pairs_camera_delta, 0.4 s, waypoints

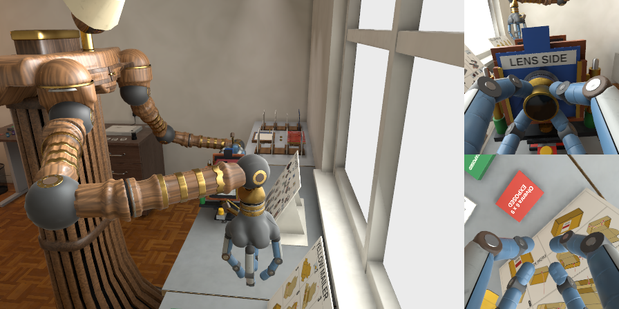R 53 305 900, 2 94 34, 99 3 -15, 36, tips 0 -28 179, 28 0 179, 0 28 179, -28 0 179. L -7 46 1740, -14 33 -93, -77 -63 -11, 40, tips 0 29 179, 30 0 179, 0 -31 179, -30 0 178. Base. Camera 835, -2 -94 -34

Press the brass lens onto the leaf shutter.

R: position x=+0 y=-1 z=+1 thumb thumb_x=+0 thumb_y=+0 thumb_z=+0 index index_x=+1 index_y=+0 index_z=+0 middle middle_x=+0 middle_y=+0 middle_z=+0 ring ring_x=+0 ring_y=+0 ring_z=+0 | L: position x=-1 y=+3 z=-7 rotation rx=-0.1 ry=+0.0 rz=+0.0 grip=-15 thumb thumb_x=+0 thumb_y=-28 thumb_z=-16 index index_x=-38 index_y=+0 index_z=-25 middle middle_x=+0 middle_y=+40 middle_z=-26 ring ring_x=+37 ring_y=+0 ring_z=-24 | base forward=+0 left=+0 turn_left=+0.1
